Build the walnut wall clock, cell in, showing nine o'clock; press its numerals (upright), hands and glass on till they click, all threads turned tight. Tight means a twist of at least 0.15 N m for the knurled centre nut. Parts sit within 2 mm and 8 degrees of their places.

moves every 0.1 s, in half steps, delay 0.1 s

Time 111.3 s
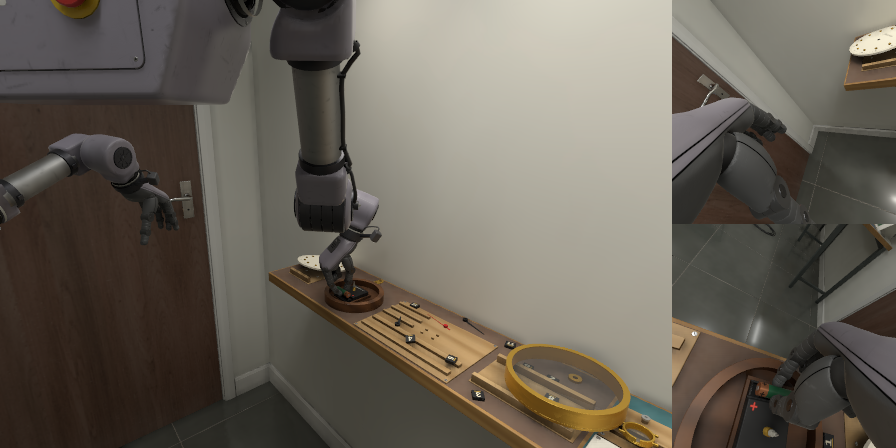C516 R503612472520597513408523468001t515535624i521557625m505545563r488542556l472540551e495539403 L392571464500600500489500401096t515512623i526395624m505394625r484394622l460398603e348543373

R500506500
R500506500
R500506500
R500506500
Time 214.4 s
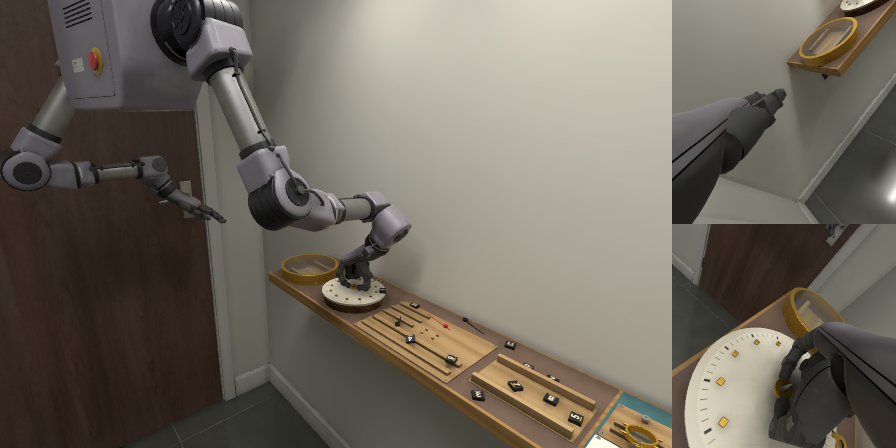C516 R512615478500600499433501575008t514528608i522560610m505543566r489540559l473538554e474540413 L379594546500600500405500468029t556396575i530357596m505347602r480355597l456377585e311533474

R503502497502604499500l500501499
R501504496502602499500
R501504496501598497500
R501504496501600497500
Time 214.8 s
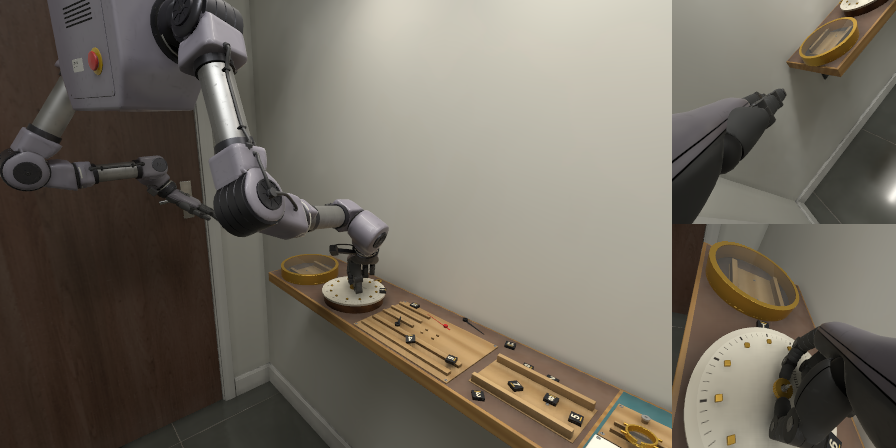C516 R513615477499600500510500599009t514528608i522560609m505544565r488541558l472539552e457539399 L379594546500600500405500468029t556396575i530357596m505347602r480355597l456377585e311534474

R499504496499600498500
R498504494499602498500
R498504494499604498500
R496506495499602498500
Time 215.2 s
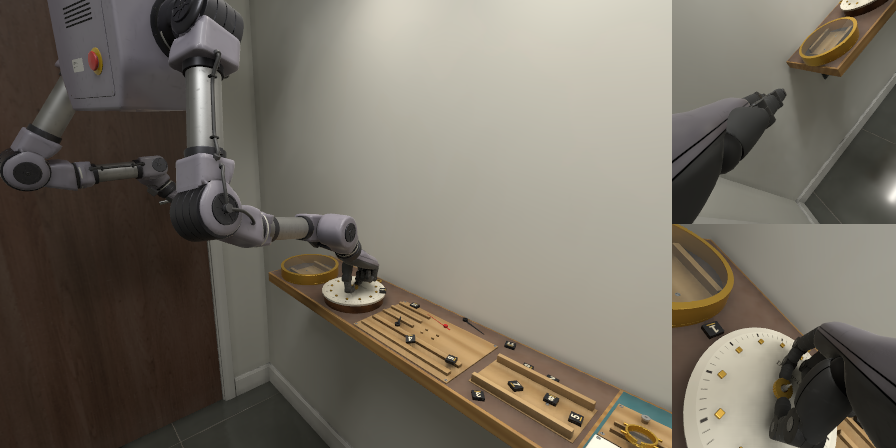C516 R513615477499600500567501574009t514528608i522560609m505544565r488541558l472539552e443543403 L379594546500600500405500468029t556396575i530357596m505347602r480355597l456377585e311534474

R497506497497604499500
R495506497497606499500
R495504497497608499500
R495504497497606499500
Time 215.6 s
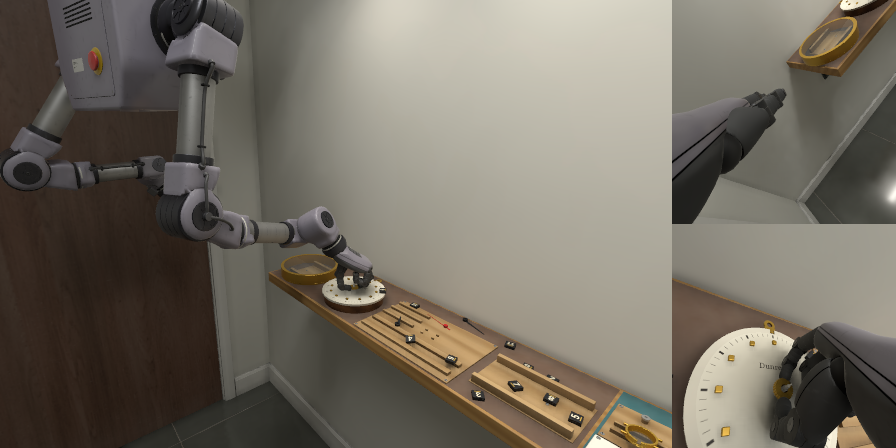C516 R513615476499600501600501510009t514528608i522560609m505544565r488541558l472539552e432547417 L379594546500600500405500468029t556396575i530357596m505347602r480355597l456377585e311534474

R493504498498604501500
R494504500498606501500t503504499r500501499
R494504500496606501500
R494504502496606501500
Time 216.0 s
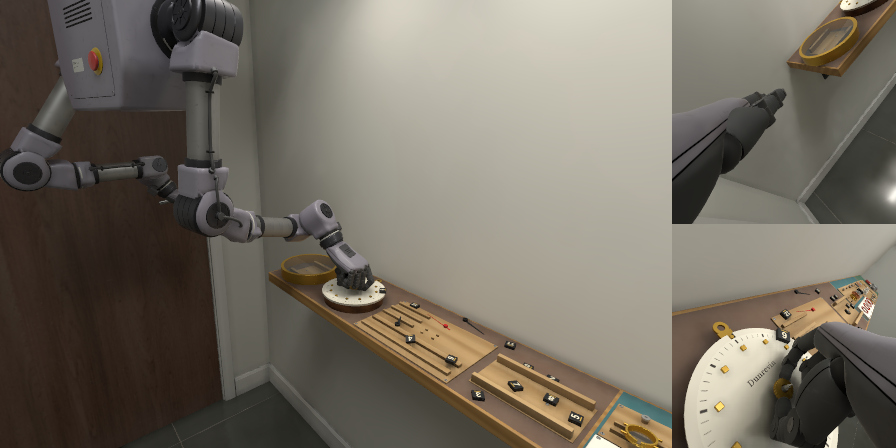C516 R512615476500600502580501440008t514529608i522560609m505544565r488542558l472539552e434549434 L379594546500600500405500468029t556396575i530357596m505347602r480355597l456377585e311534474

R494502502499604503500
R494502502499600503500
R496502501497570503500
R498502501497532503500
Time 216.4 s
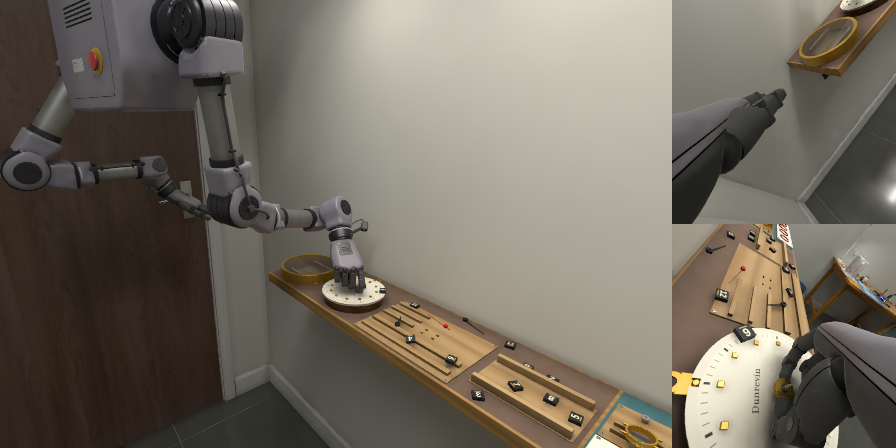C516 R511615476501600502518501402009t514528608i522560609m505544565r488542557l472539552e446549448 L379594546500600500405500468029t556396575i530357596m505347602r480355597l456377585e311533474

hold
R498502501
R500500500500500500500i500497499
R500496500500498500500t501501500i500499500
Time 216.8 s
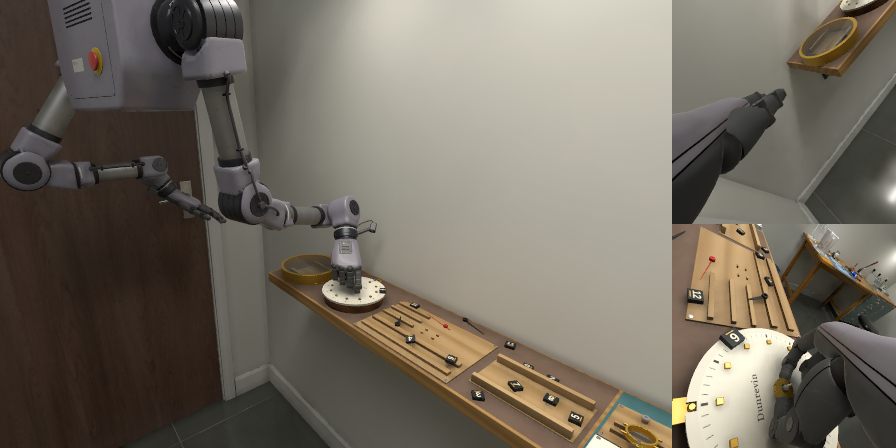C516 R511615476501600500504500400009t515528608i522560609m505544565r488542557l472539552e450548450 L379594546500600500405500468029t556396575i530357596m505347602r480355597l456377585e311534474

R498494501499496503500t500499500i500500499
R498494501499488503500i500500499
R500496500500478500500i500500499
R499500498500448500500t500499500i500501500
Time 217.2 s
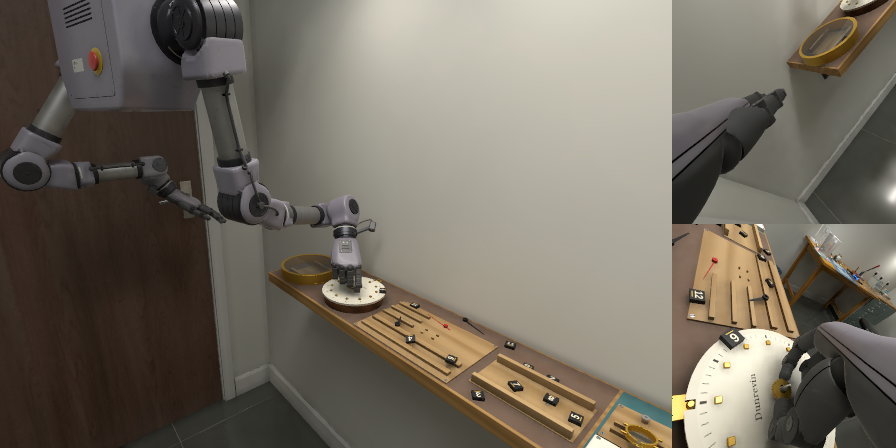C516 R511614476500600500507500400010t515527608i522561609m505544565r488542557l472539552e449548450 L379594546500600500405500468029t556396575i530357596m505347602r480355597l456377585e311534474

R501500497500414500500t500497500i500503500
R501500496500394500500t500496500i500504500
R503500497499388498500
R506500498499388498500t501500500i500504500m500499504r500499504l500499503
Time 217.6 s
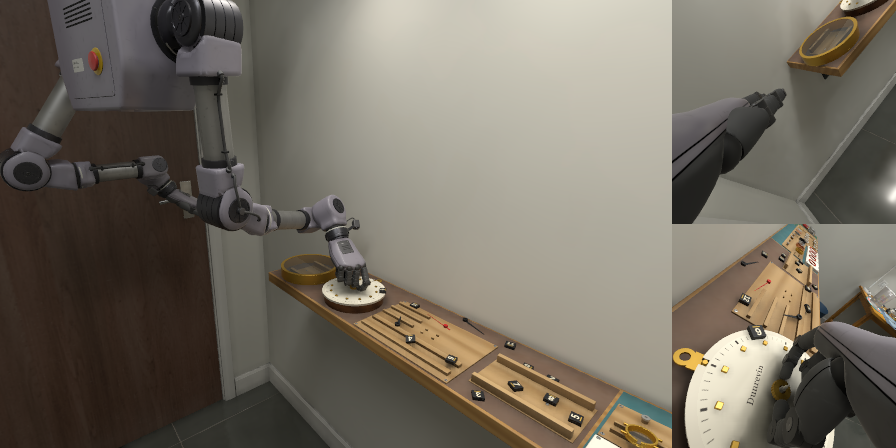C516 R511614476499600500564501424015t515524608i522564609m505544565r488542557l472539552e436550438 L379594546500600500405500468029t556396575i530357596m505347602r480355597l456377585e311534474

R504500501500386500500m500500506r500498506l500499504
R504500499502388499500i500502501m500499507r500498506l500499505
R504500501502390499500m500500505r500499505l500499504
R504500501502388499500t500501500m500500504
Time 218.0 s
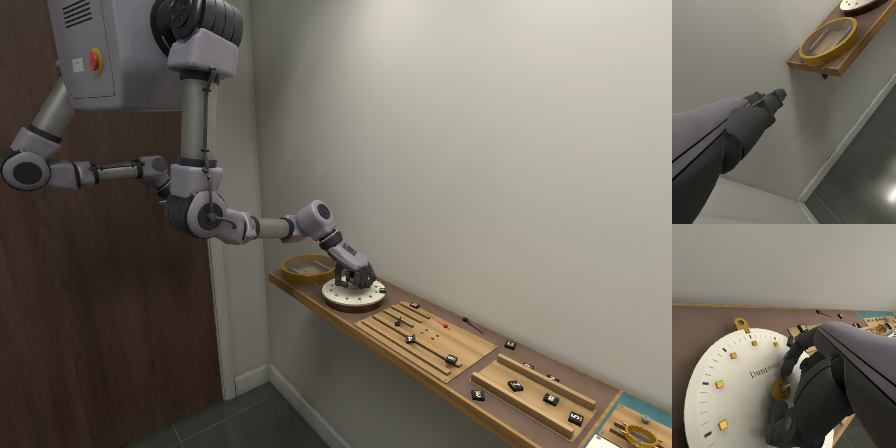C516 R512614476499600499600501493016t516524608i523568609m505543571r489540563l473538557e431547419 L379594546500600500405500468029t556396575i530357596m505347602r480355597l456377585e311534474

R503498503502388499500r500500502
R503498503502394499500l500500501
R503498503502394499500
R503498503502396499500
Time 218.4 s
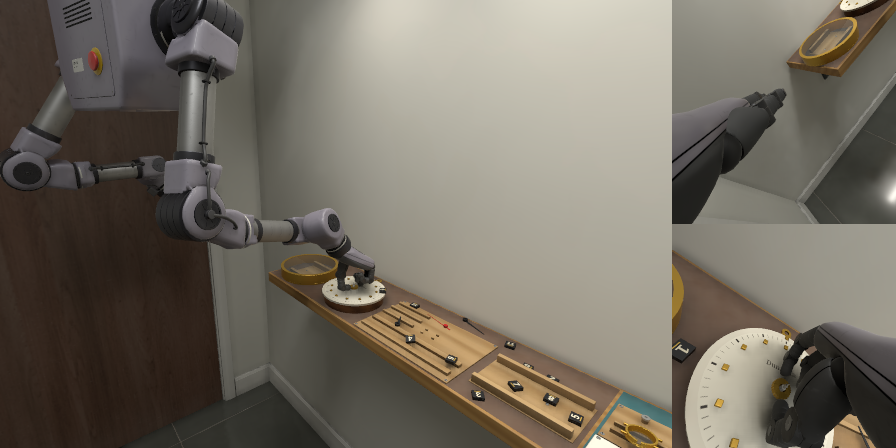C516 R512614476500600499582501557016t516525608i523568610m505543574r489540566l473538559e437545407 L379594546500600500405500468029t556396575i530357596m505347602r480355597l456377585e311533474

R501500504503398501500
R500500506501404502500
R500498506501404502500
R497498505501402502500
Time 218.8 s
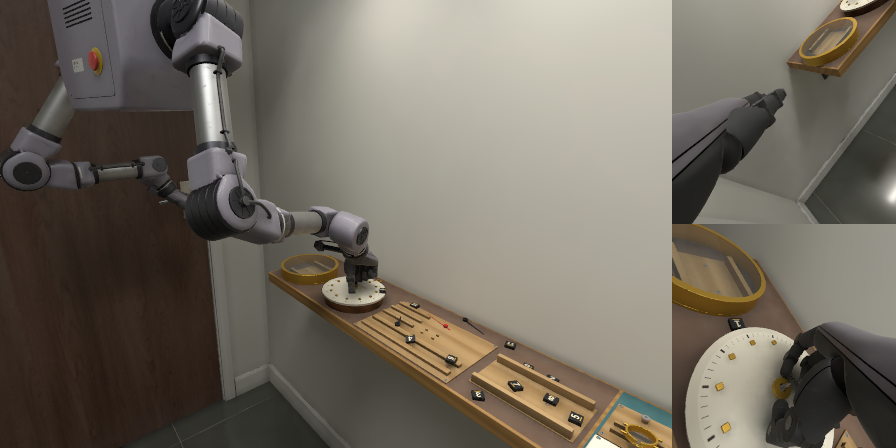C516 R513615477501600499524501597015t516525608i523568610m505543574r489540566l473538559e455540399 L379594546500600500405500468029t556396575i530357596m505347602r480355597l456377585e311533474

R497498503501402504500
R497498503501400504500
R497498503501394502500
R497498503499390503500
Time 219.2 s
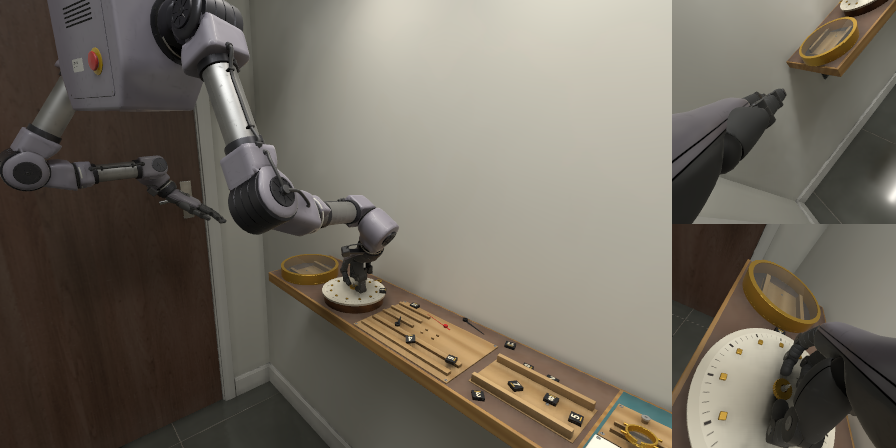C516 R512615478501600500447501585015t516525608i523568610m505543574r489540566l473538559e473539409 L379594546500600500405500468029t556396575i530357596m505347602r480355597l456377585e311533474

R495498504499392503500
R497496503499424503500
hold
hold
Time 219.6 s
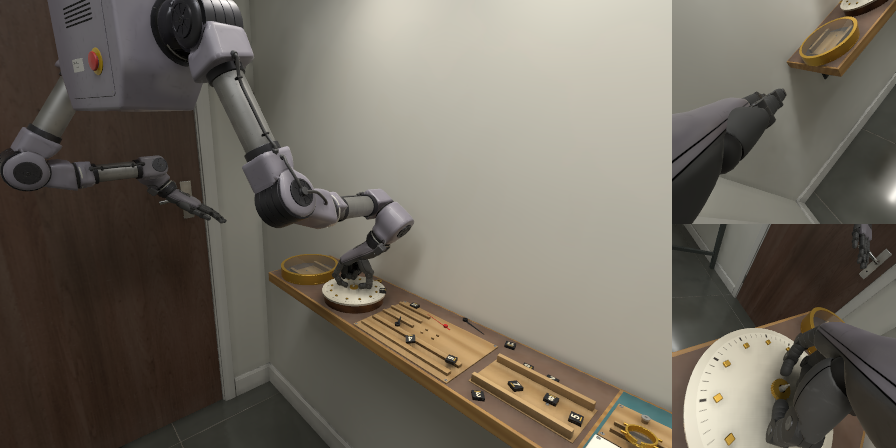C516 R511614479501600501408500540015t516525608i523568610m505543574r489540566l473538559e476542424 L379593546500600500405500468029t556396575i530357596m505347602r480355597l456377585e311534474

hold
R498504501i500499500
R497508499t500504501i500495500
hold
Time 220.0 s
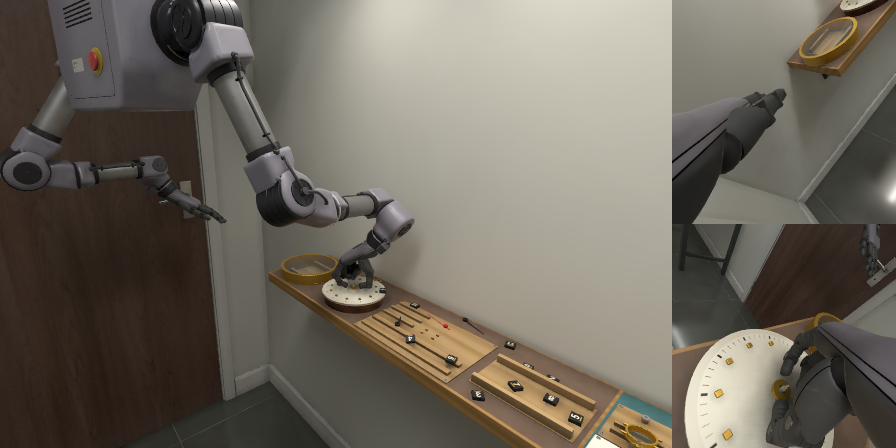C516 R511615478500600500407500537015t516525608i523567610m505543574r489540566l473538559e476542425 L379594546500600500405500468029t556396575i530357596m505347602r480355597l456377585e311534474

Rt500504500i500495500
Rt500498500i500495500
Ri500495500
Rt500500499i500499499
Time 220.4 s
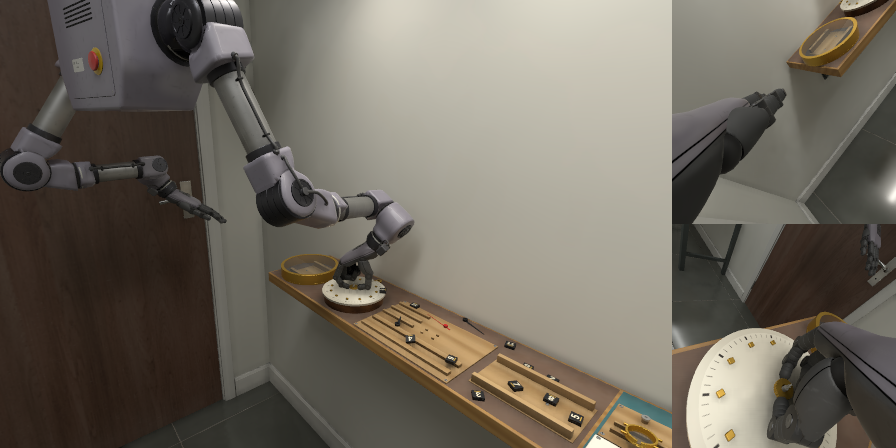C516 R511615478500600500407500538010t515528609i522562610m505543574r489540566l473538559e476542425 L379594546500600500405500468029t556396575i530357596m505347602r480355597l456377585e311534474

Rt501505498i500498498m500500498r500500498l500500498
Rm500500497r500500497
Rt501505499i500496499m500500497l500500497
R500500500500506500500t500505499m500500497r500500497
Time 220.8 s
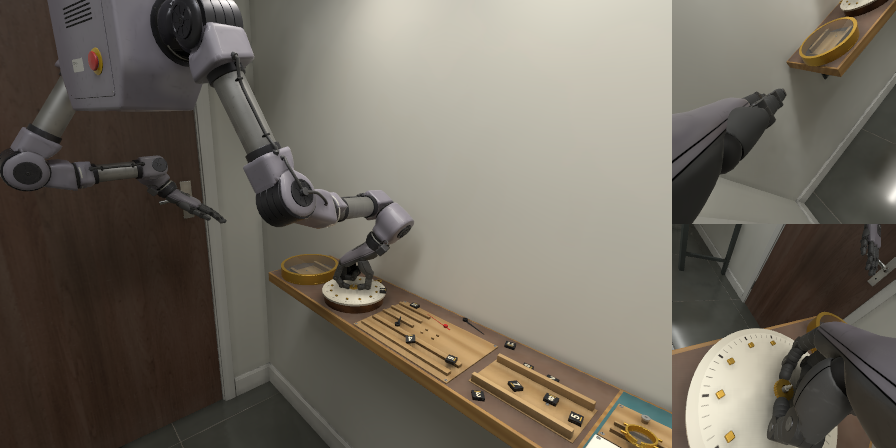C516 R511615478500600500407500538009t516528608i522560609m505544572r489540564l473538558e476542425 L379594546500600500405500468029t556396575i530357596m505347602r480355597l456377585e311534474

R502502499500540500500m500500497r500500497l500500498
R502504499500578500500m500500497l500500498
R503504497500600500500t501504499m500500497r500500497l500500498
R503504497502608499500
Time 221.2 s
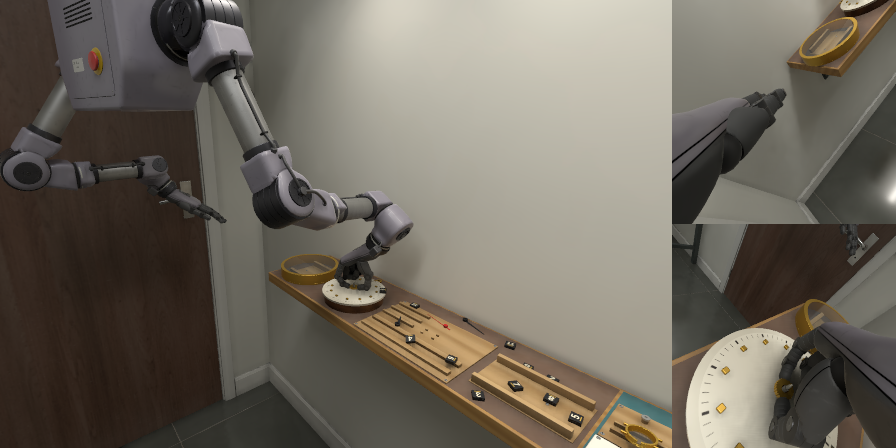C516 R511615478500600499421501561008t514528608i522560609m505544569r489540561l473538555e475541418 L379594546500600500405500468029t556396575i530357596m505347602r480355597l456377585e311533474

R503502497502606499500m500500497r500501498l500501498
R503504495502602499500
R501504496502600499500
R501504496501598497500m500501499r500502499l500501499
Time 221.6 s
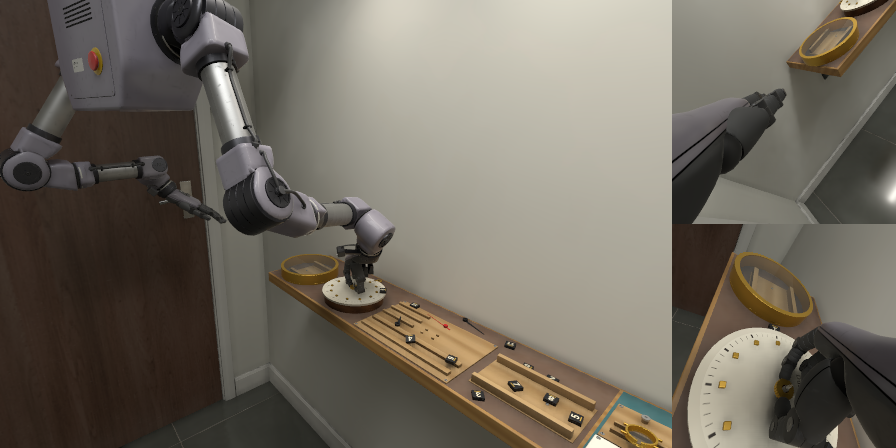C516 R512615477500600499484501599009t514528608i522560609m505544565r488541558l473538553e466538401 L379594546500600500405500468029t556396575i530357596m505347602r480355597l456377585e311534474

R501504496501600497500
R500504494499600498500
R498504494499602498500
R496504495499604498500
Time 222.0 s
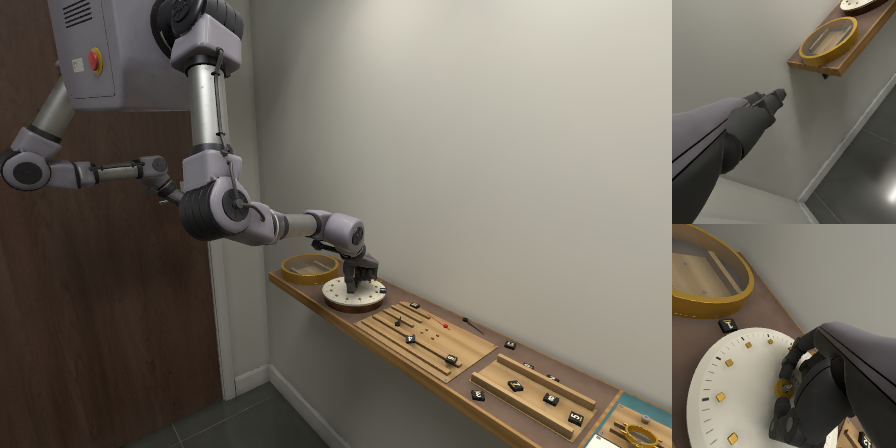C516 R513615477499600500559500581009t515528608i522560609m505545564r488543557l472539552e443543403 L379594546500600500405500468029t556396575i530357596m505347602r480355597l456377585e311534474

R496504493499606498500
R496504495497608499500
R496506495497608499500
R494506496497606499500
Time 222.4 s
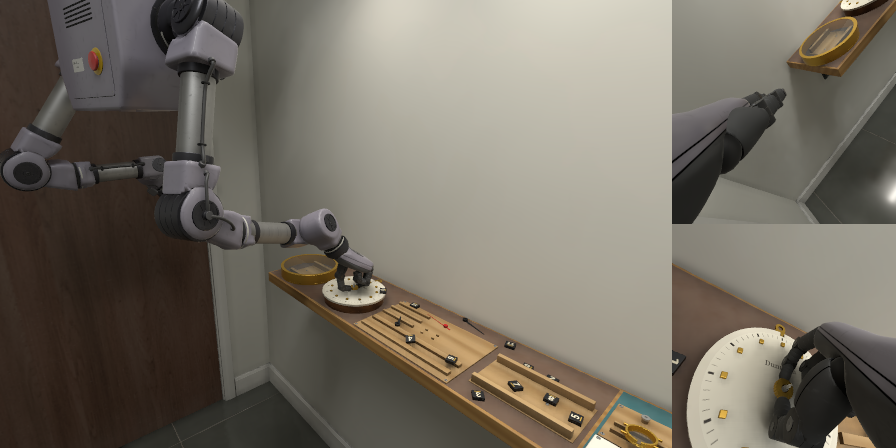C516 R512615476499600501596501528009t515528608i522560609m505545564r488543557l472539552e433546413 L379594546500600500405500468029t556396575i530357596m505347602r480355597l456377585e311534474

R494504496497604499500
R493504498498606501500
R493504498498606501500
R493504498498606501500
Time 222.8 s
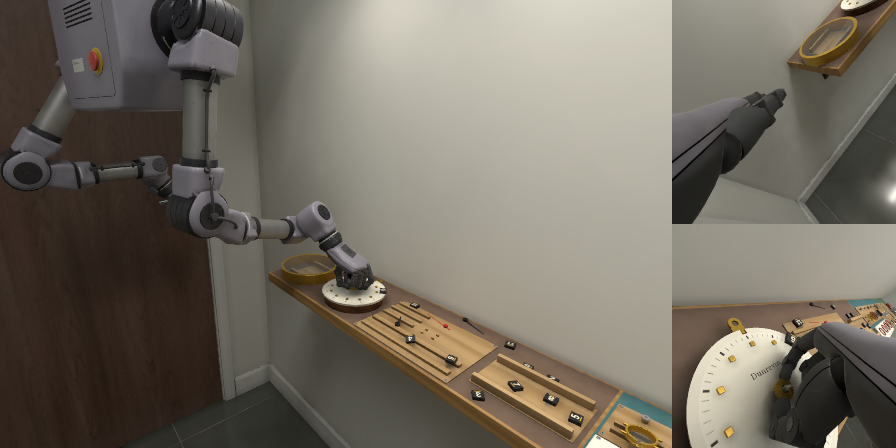C516 R512615476500600501590500456009t514528608i522560609m505545564r488543557l472539552e432549430 L379594546500600500405500468029t556396575i530357596m505347602r480355597l456377585e311534474

R494504500498606501500
R492504501499604503500
R492504502499602503500
R494502500497570503500
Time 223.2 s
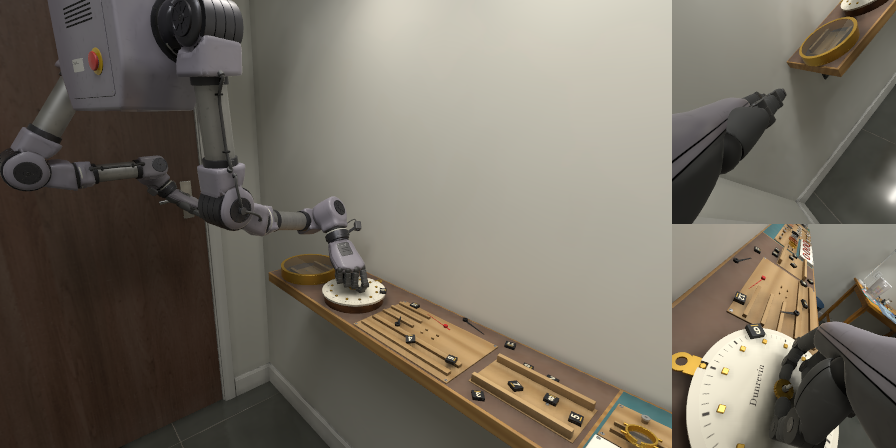C516 R511615476502600502527501404009t514528608i522560609m505545564r488543557l472539552e446549448 L379594546500600500405500468029t556396575i530357596m505347602r480355597l456377585e311533474

R496502499497532503500
hold
hold
R497498499
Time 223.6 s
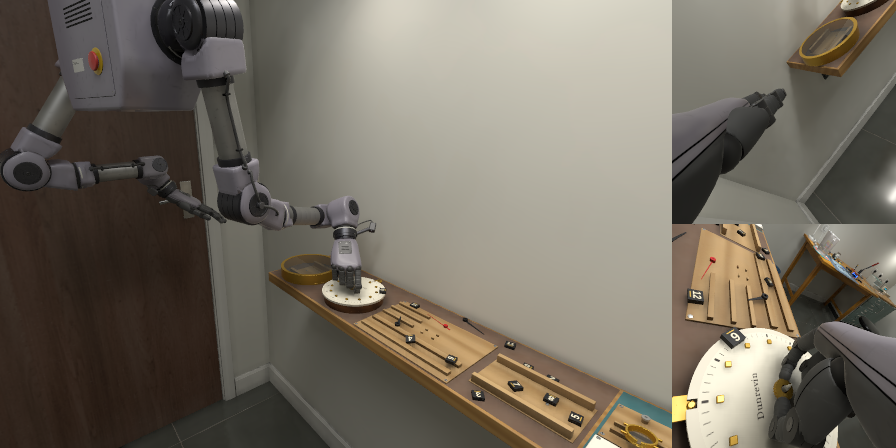C516 R511615476501600500504500400009t515528608i522560609m505545564r488543557l472539552e449548450 L379594546500600500405500468029t556396575i530357596m505347602r480355597l456377585e311534474

R497496499501496502500t501501500i500499500
R497496499501488502500t500500499i500500499
R500498500500474500500t500499500
R502500499500440500500i500501499
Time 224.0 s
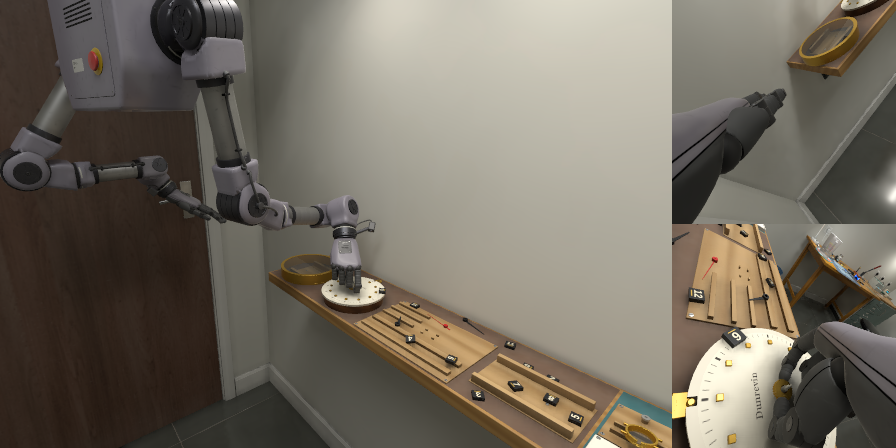C516 R510615476500600500510500401010t515528608i522561610m505545564r488543557l472539552e447549449 L379594546500600500405500468029t556396575i530357596m505347602r480355597l456377585e311534474

R501500497500408500500t500498500i500501500
R501500496499392498500t500497500i500502500
R503500497499388498500t500496500i501504500
R506500500499386498500t500498500i500504500m500500501r500500501l500500501
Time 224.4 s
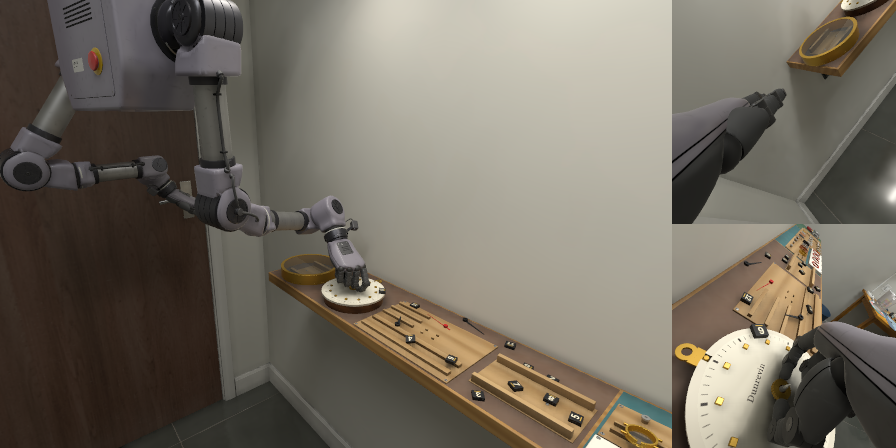C516 R511615475500600500568500427014t515525608i522563609m505545564r488543557l472539552e435549436 L379594546500600500405500468029t556396575i530357596m505347602r480355597l456377585e311534474

R506500500502390499500t500501500i500504500m500499505r500498504l500499504
R504500501502388499500m500500506r500498506l500498505
R504498501502386499500m500500506r500498506l500499504
R503498503502388499500m500500505r500499505l500499503
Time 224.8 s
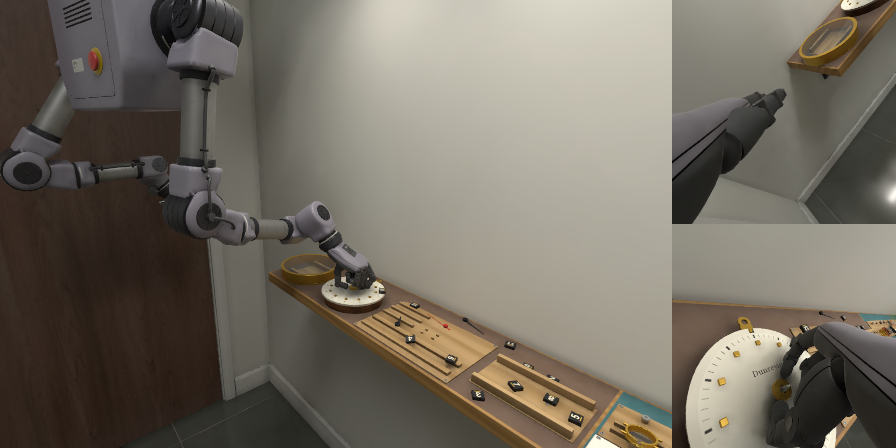C516 R512615476499600499600501498016t515525608i523567609m505544569r489541562l473538556e431547418 L379594546500600500405500468029t556396575i530357596m505347602r480355597l456377585e311534474

R503498503502390499500t501500500l500500502
R503498503502394499500l500500502
R503498503502396499500m500500501
R504498505503398501500
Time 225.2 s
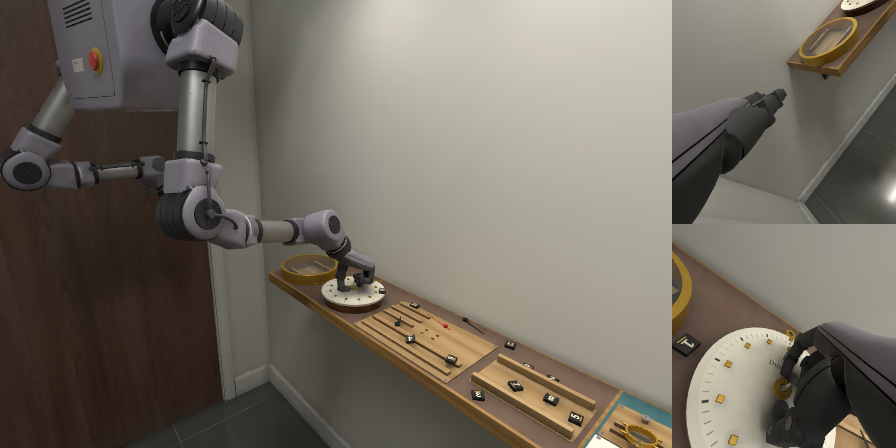C516 R512615476500600499579501561016t516525608i523567609m505544573r489540566l473538559e438544406 L379594546500600500405500468029t556396575i530357596m505347602r480355597l456377585e311533474

R501498504503400501500
R502498506503402501500
R497498505501404502500
R498498507501402502500
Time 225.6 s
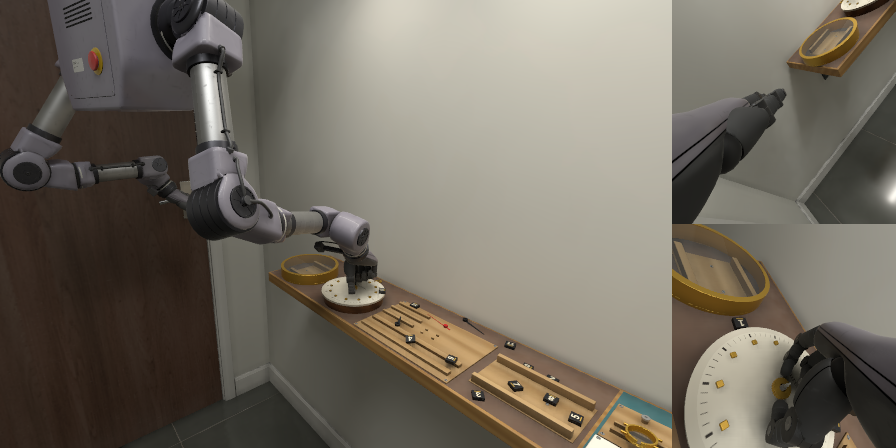C516 R512615477501600499511500599016t516525608i523567609m505544574r489540566l473538559e460539399 L379594546500600500405500468029t556396575i530357596m505347602r480355597l456377585e311533474

R499498504501402502500
R499498503501398502500
R497498503499392503500
R495498504499390503500
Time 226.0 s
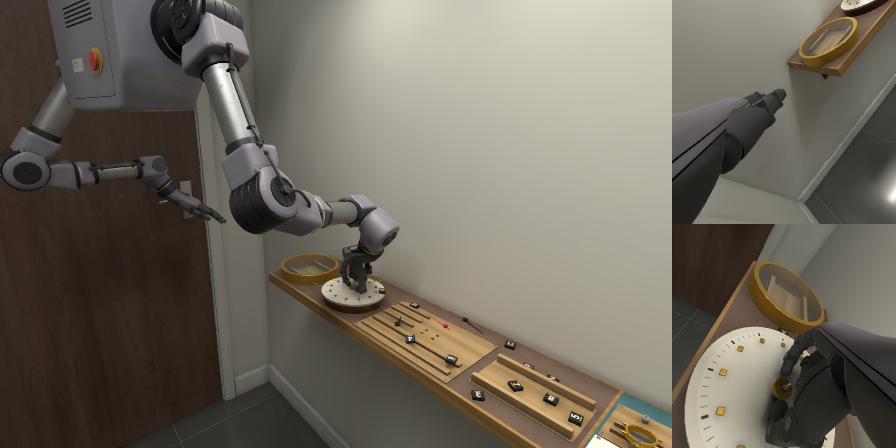C516 R512615477502600500444501583016t516525608i523567609m505544574r489540566l473538559e473539410 L379594546500600500405500468029t556396575i530357596m505347602r480355597l456377585e311534474

R495498504499396504500
R496496501499432503500
R498496501499472503500
hold
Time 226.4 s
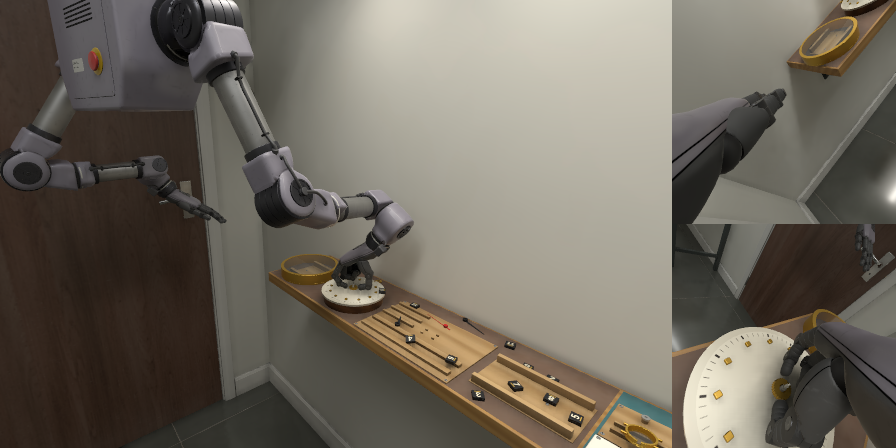C516 R511614478501600501407500537016t516525608i523567609m505544574r489540566l473538559e476542424 L379593546500600500405500468029t556396575i530357596m505347602r480355597l456377585e311534474

hold
R500504500t500502500i500499500
R497506497t500505500i500495500
hold
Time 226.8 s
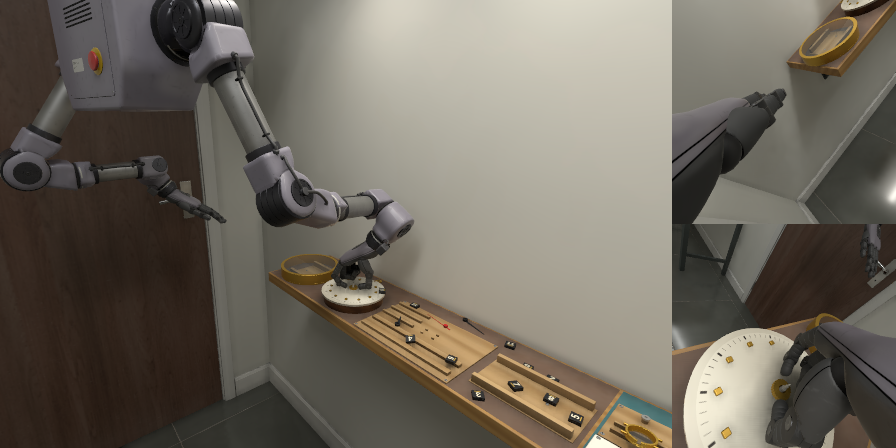C516 R511615478500600501407500537015t516525608i523567609m505544574r489540566l473538559e476542425 L379594546500600500405500468029t556396575i530357596m505347602r480355597l456377585e311534474

Rt500499500i500495500
Ri500495500
Ri500495500
Rt499500500i500499500
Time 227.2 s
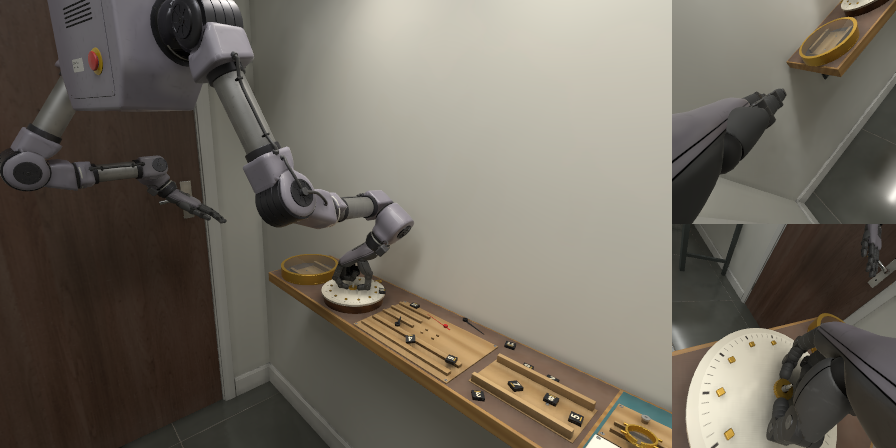C516 R511615477500600500407500537011t516526608i522561610m505544574r489540566l473538559e476542424 L379594546500600500405500468029t556396575i530357596m505347602r480355597l456377585e311534474

Rt500504499i500499499m500500499r500500499l500500499
Rt501505499i500498498m500500497r500500497l500500497
R500502500t501505499i500496498
Rm500500497r500500497
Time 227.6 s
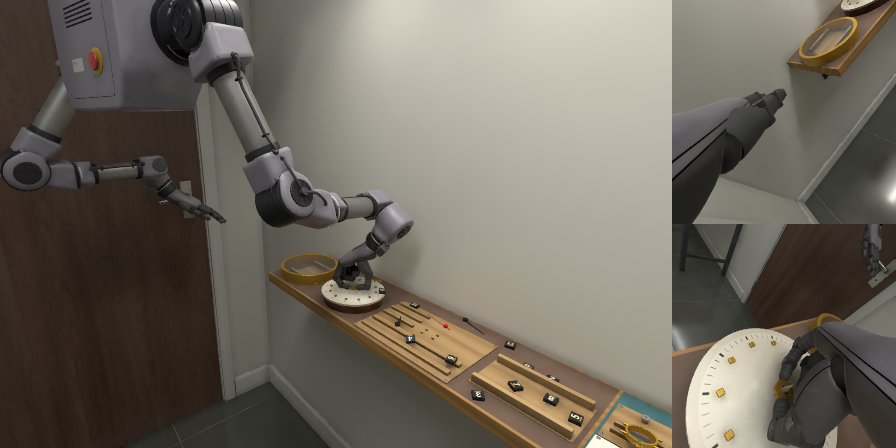C516 R511615477500600500407500537010t515527608i522560609m505544573r489540564l473538558e476542424 L379594546500600500405500468029t556396575i530357596m505347602r480355597l456377585e311534474

R500502500500512500500m500500497r500500497l500500498
R502502499500550500500m500500497l500500498
R503502497500584500500m500500497r500500497l500500498
R503502497500602500500t501504499m500500497r500501498l500501498
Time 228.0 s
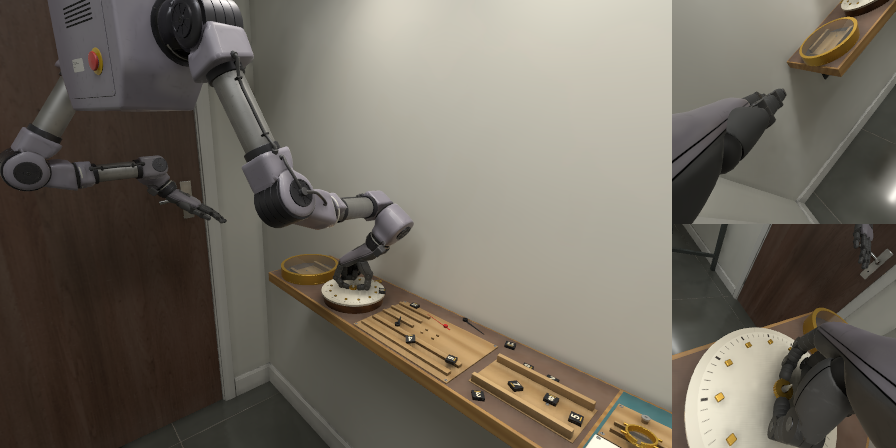C516 R511615478500600500414500550009t515528608i522560609m505544569r489540561l473538555e475541420 L379593546500600500405500468029t556396575i530357596m505347602r480355597l456377585e311533474

R503502497500606500500
R501504497502606499500m500501498r500501499l500501498
R501504497502602499500
R501502496502602499500r500501499l500501499
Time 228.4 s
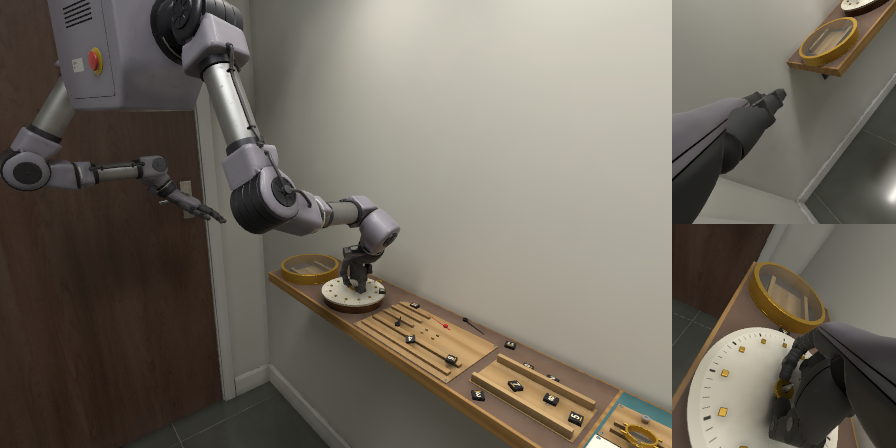C516 R512615477500600499469501595009t515528608i522560609m505544566r488541559l473539553e468538403 L379594546500600500405500468029t556396575i530357596m505347602r480355597l456377585e311534474

R500502494502600499500
R500504494501600497500
R501504496501600497500
R498504494499600498500
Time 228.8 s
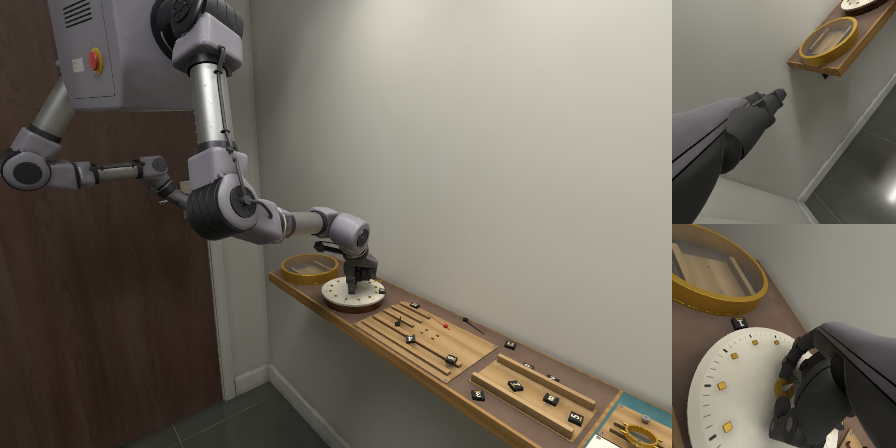C516 R512615476499600500547500588009t515529608i522560609m505545565r488542558l472540552e446542401 L379594546500600500405500468029t556396575i530357596m505347602r480355597l456377585e311534474

R496504495499604498500
R496504495499604498500
R496504495499606498500
R496504495497606499500
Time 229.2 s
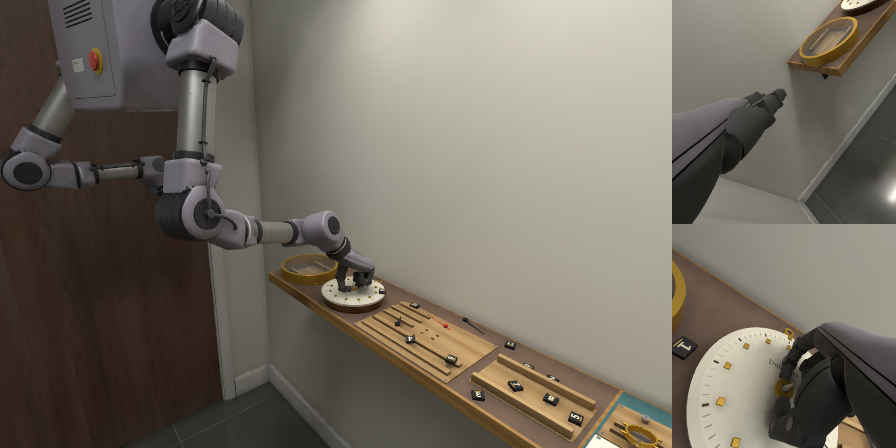C516 R512615476499600501594500534009t515529608i522560609m505545565r488542558l472540552e432546413 L379594546500600500405500468029t556396575i530357596m505347602r480355597l456377585e311534474

R494504496497606499500
R494504496498606501500
R492504496498606501500
R493504498498604501500
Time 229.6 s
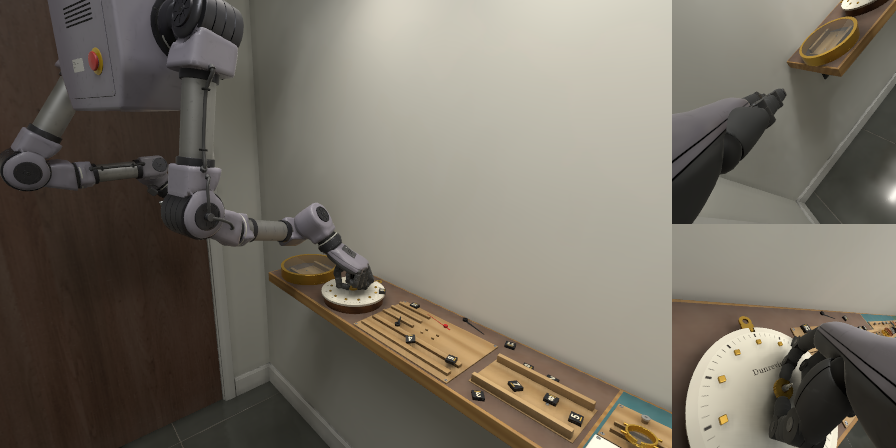C516 R512615475500600501595501469009t515529607i522560609m505545565r488542558l472540552e431548426 L379594546500600500405500468029t556396575i530357596m505347602r480355597l456377585e311534474

R494504500498604501500
R494504500498606501500
R492504502499608503500
R492504501497598503500
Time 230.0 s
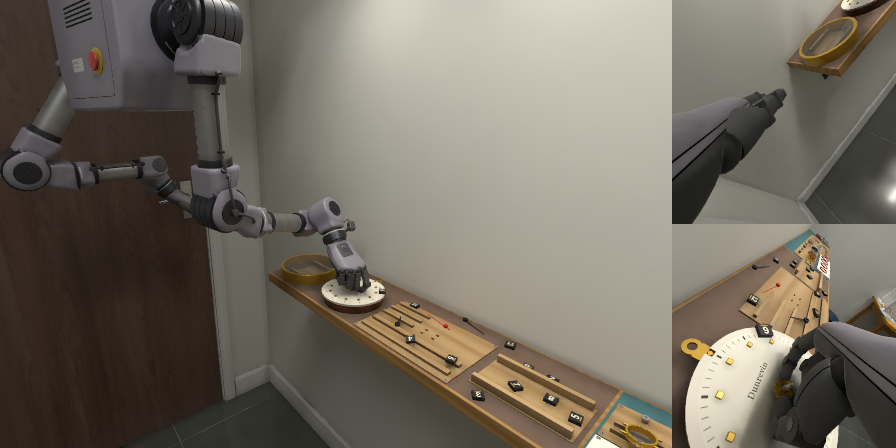C516 R511615475501600501541501409009t514529607i522560609m505545565r488542558l472540552e443549445 L379594546500600500405500468029t556396575i530357596m505347602r480355597l456377585e311533474

R494504500497564503500
hold
hold
hold
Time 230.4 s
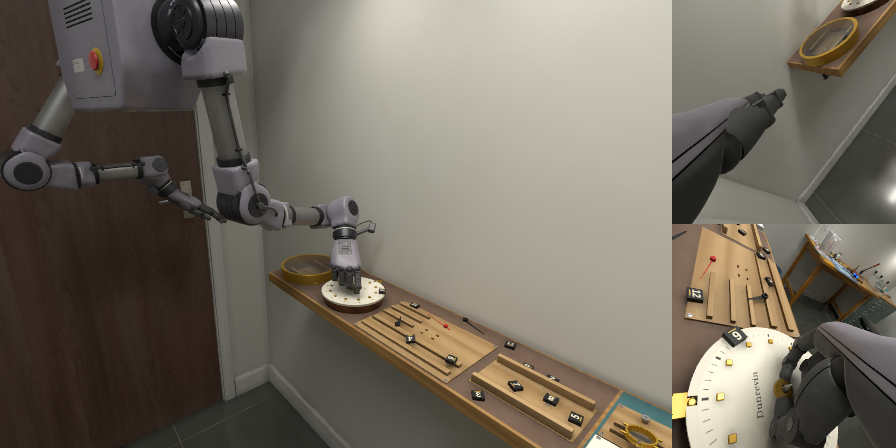C516 R510615476500600500505500400009t515529607i522560609m505545565r488542558l472540552e449548449 L379594546500600500405500468029t556396575i530357596m505347602r480355597l456377585e311533474

R497498499t502503500
R497494499500498500500t501501500i500499500
R499496498500488500500t500500499i500500499
R500498500500472500500t499500499i500501499
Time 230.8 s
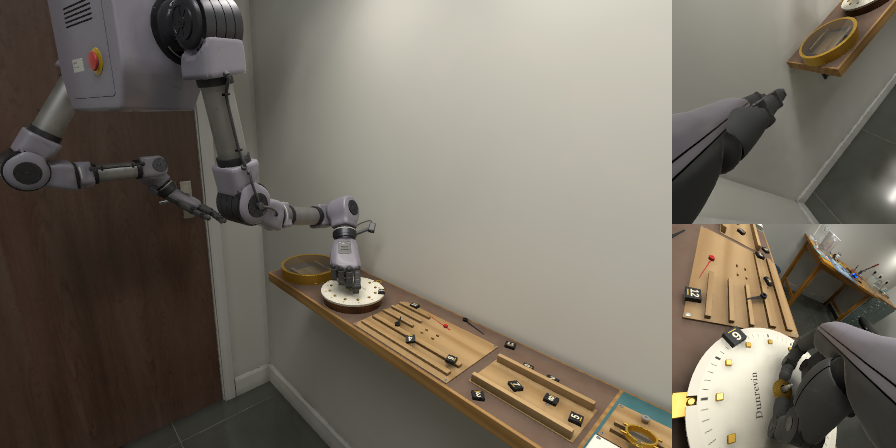C516 R510615475500600500506500400010t516528608i522561609m505545565r488542558l472540552e448549449 L379594546500600500405500468029t556396575i530357596m505347602r480355597l456377585e311534474

R501500497500440500500t499499500
R501500497500410500500t500498500i500501500
R501500496500394500500t500496500i500503500
R503500497499388498500t500496500i500504501
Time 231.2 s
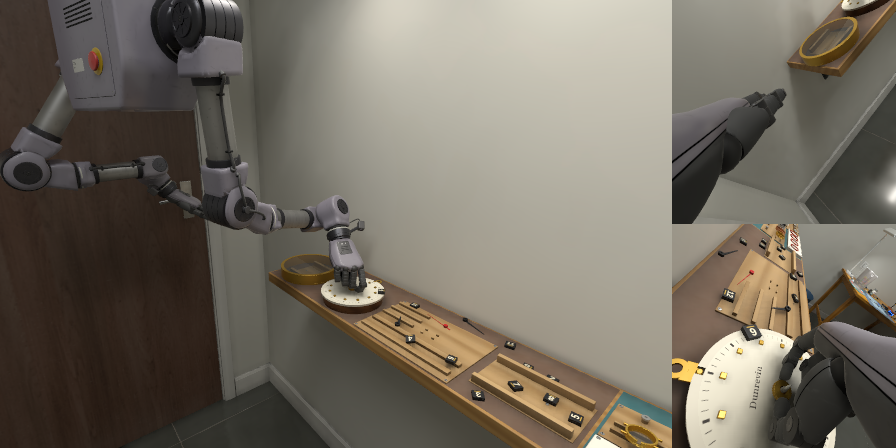C516 R510615475499600500544500410011t515527608i522562608m505545565r488542558l472540552e441549444 L379594546500600500405500468029t556396575i530357596m505347602r480355597l456377585e311534474

R506500498501386497500t500499500i500504500m500499502r500499502l500499501
R504500501502388499500i500503501m500499505r500499505l500499504
R504500501502388499500m500499507r500499505l500498505
R505498503502386499500t500501501r500499505l500499505
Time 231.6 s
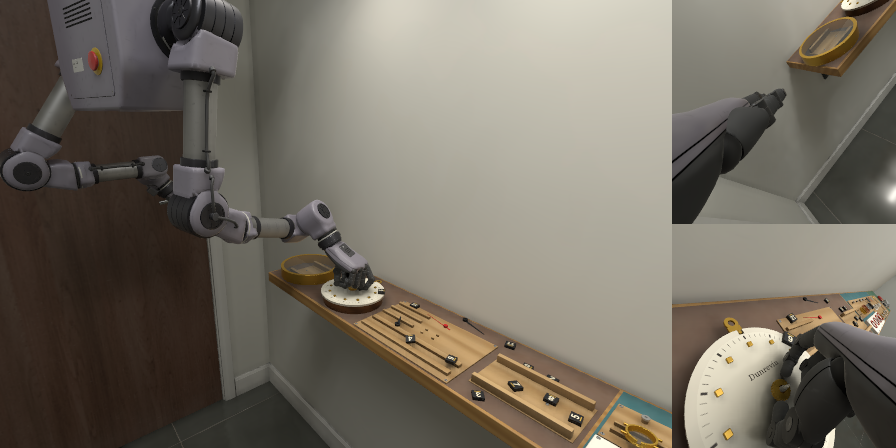C516 R511615475499600500595501468016t515524608i523566609m505544567r488541560l473539554e431549427 L379594546500600500405500468029t556396575i530357596m505347602r480355597l456377585e311534474

R504498501502388499500i500501500m500500504r500499504
R505498503502390499500t501501501l500500502
R504498505504394499500
R504498505504394499500m500500501
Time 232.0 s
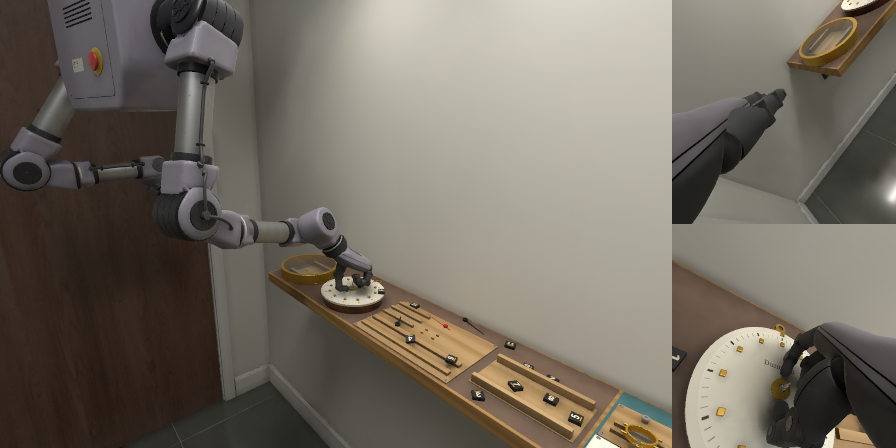C516 R512615475499600499589501545015t515525609i523567610m505544573r489540565l473538559e434545409 L379594546500600500405500468029t556396575i530357596m505347602r480355597l456377585e311534474

R501498504503398501500
R502498506501400502500
R500498506501402502500
R500498506503402501500
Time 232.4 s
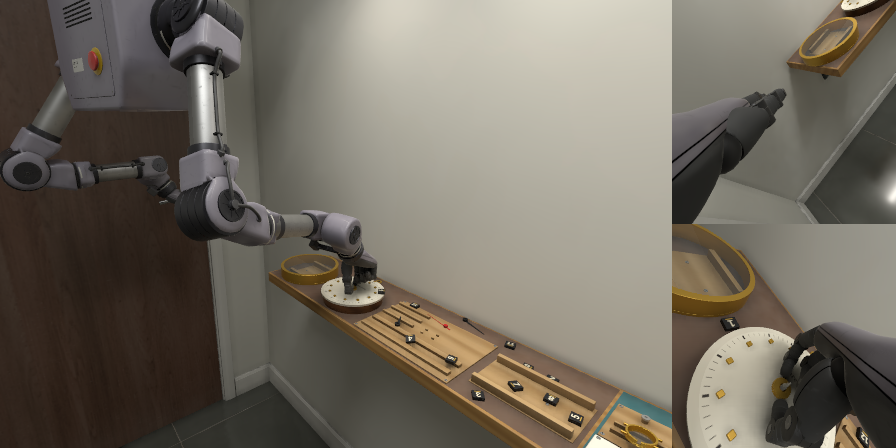C516 R512615476501600499529501596015t516526609i523568610m505544574r489540566l473538559e456539398 L379594546500600500405500468029t556396575i530357596m505347602r480355597l456377585e311533474

R499498504501402502500
R499498504501400502500
R497498505501398504500
R497498503499394504500
